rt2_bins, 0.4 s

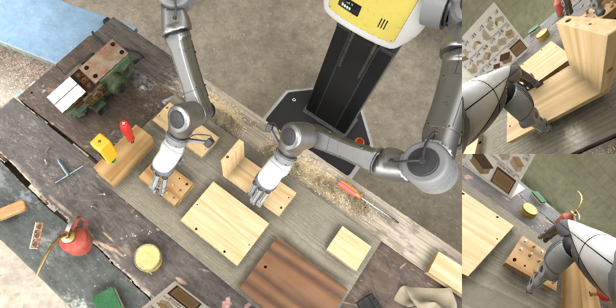R 753 -204 885, 0 1 -100, 100 0 0, 104, tips 9 -10 133, 25 111 135, 7 112 136, -11 43 72. L 597 27 852, 0 0 -100, -100 1 0, 79, tips 10 -1 135, 25 -91 136, 7 -101 135, -11 -101 131. Base. Camera 999 182 2055, -33 -23 -92, -61 79 2

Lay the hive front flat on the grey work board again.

0 128 128 128 128 128 128 52 130 139 128 128 118 128 128 119 128 128 128 127 128 127 115 116 126 130 97 128 128 128 128 128 128 128 128 128 128 127 127 128 128 128
